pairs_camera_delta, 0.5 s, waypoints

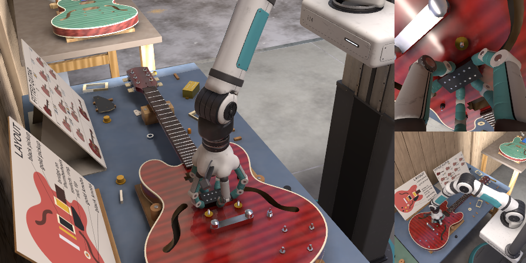R 43 150 1065, 2 81 58, -37 -53 76, 39, tips 0 -27 145, 41 -13 146, 16 23 145, -16 22 146, -40 -13 146. Base. Camera 802, -3 -83 -56

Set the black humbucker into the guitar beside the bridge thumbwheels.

position x=+0 y=-5 z=-3 grip=-15 thumb thumb_x=+0 thumb_y=+5 thumb_z=-2 index index_x=-15 index_y=+4 index_z=-5 middle middle_x=+2 middle_y=-7 middle_z=-2 ring ring_x=+0 ring_y=-9 ring_z=-3 little little_x=+14 little_y=+4 little_z=-4
